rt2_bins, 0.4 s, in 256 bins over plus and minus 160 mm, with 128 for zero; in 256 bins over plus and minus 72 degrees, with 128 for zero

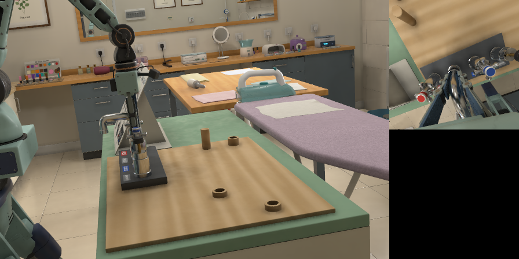R 403 43 115, 1 0 -100, -14 -99 -1, 21. Base. Camera 369 -1304 436, 15 96 -24, 98 -18 -10

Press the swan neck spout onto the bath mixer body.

0 128 128 130 128 128 127 184 128 128 128
